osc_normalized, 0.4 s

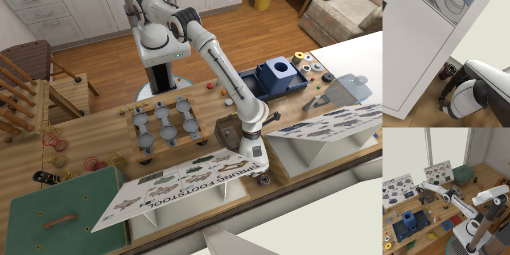R 905 210 23, -2 -3 -100, 99 -11 -2, 1, tips 22 50 177, 24 84 179, 7 62 106, -14 57 94, -30 56 85. Base. Camera 1023 -87 798, -44 13 -89, 33 94 -2

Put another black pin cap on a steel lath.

[0.002, 0.000, 0.033, 0.000, 0.000, 0.000, 1.00, 0.003, 0.020, -0.011, -0.005, -0.018, -0.011, 0.002, 0.000, -0.031, 0.001, -0.001, -0.022, 0.006, 0.000, -0.026, 0.000, 0.000, 0.000]
